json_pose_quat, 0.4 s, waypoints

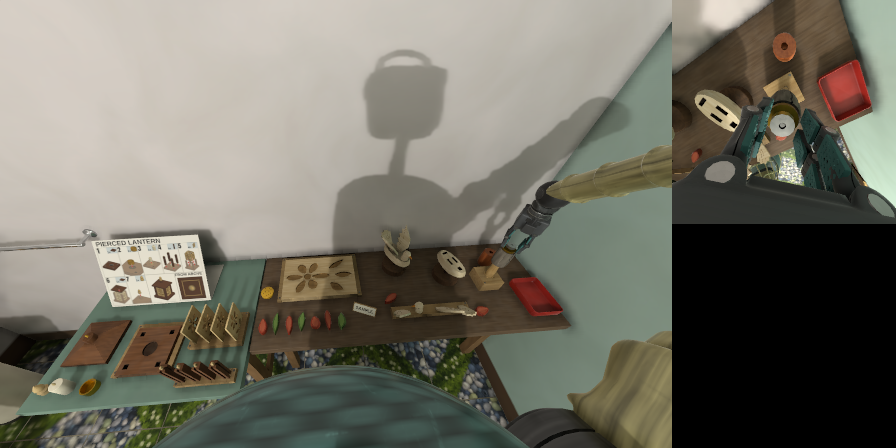R 637 -753 264, 1 1 -100, -73 -68 -1, 39. Camera 132 -37 919, 72 -5 -69, -9 -100 -2
{"arm": {"position": [0.637, -0.753, 0.264], "rotation": [0.006, -0.916, 0.401, -0.005], "gripper": 0.039}}

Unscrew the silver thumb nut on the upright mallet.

{"arm": {"position": [0.636, -0.750, 0.266], "rotation": [0.002, -0.655, 0.756, -0.004], "gripper": 0.040}}
